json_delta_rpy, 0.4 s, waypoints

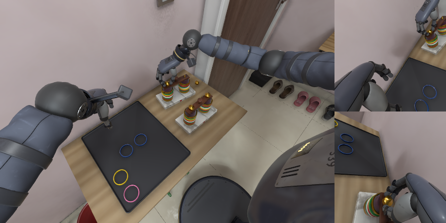R 622 -111 131, 0 -1 -100, 57 82 0, 17, tips 15 30 124, 24 61 126, 6 62 125, -10 40 59, -21 40 53. L 539 199 253, 0 0 -100, -90 43 0, 64, tips 15 -7 124, 24 -86 126, 6 -86 126, -10 -40 66, -21 -38 59. Base. Camera 209 222 645, 45 -35 -82, -65 -76 -3

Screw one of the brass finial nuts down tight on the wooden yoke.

{"right": {"position": {"x": 0.5, "y": 0.5, "z": -0.1}, "rotation": {"roll": -0.1, "pitch": -0.1, "yaw": -45.0}, "grip": 0.03, "thumb": {"thumb_x": 1.2, "thumb_y": 14.3, "thumb_z": -3.8}, "index": {"index_x": -2.0, "index_y": -8.3, "index_z": -3.0}, "middle": {"middle_x": -0.7, "middle_y": -5.1, "middle_z": -2.0}, "ring": {"ring_x": 0.0, "ring_y": 1.4, "ring_z": -2.2}, "little": {"little_x": 0.2, "little_y": 0.7, "little_z": -1.6}}, "left": {"position": {"x": 0.3, "y": 0.0, "z": -0.5}, "thumb": {"thumb_x": -0.4, "thumb_y": -0.3, "thumb_z": 0.0}, "index": {"index_x": 0.0, "index_y": -0.2, "index_z": 0.0}, "middle": {"middle_x": 0.0, "middle_y": -0.2, "middle_z": 0.0}, "ring": {"ring_x": -0.4, "ring_y": 0.1, "ring_z": -0.3}, "little": {"little_x": 0.7, "little_y": -0.1, "little_z": -0.8}}}
